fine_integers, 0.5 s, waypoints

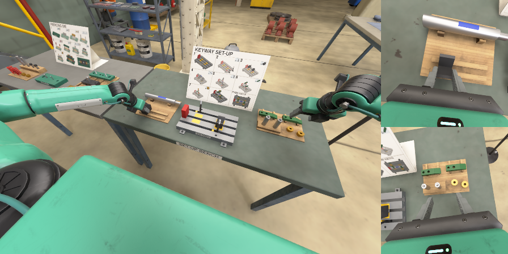R 639 -262 172, 47 3 -88, 7 -100 0, 60. L 545 474 41, 47 0 -88, 0 -100 0, 36. Base. Camera 126 28 566, 59 23 -78, 36 -93 0
63915,-26199,17221,-30310,-1137,-7596,5959,54509,47405,4101,30475,-53,7626,3587,0,0,0

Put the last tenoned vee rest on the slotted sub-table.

63921,-26151,17220,-30310,-1138,-7595,5959,54728,45983,6131,30472,-51,7635,47,-3,3,0
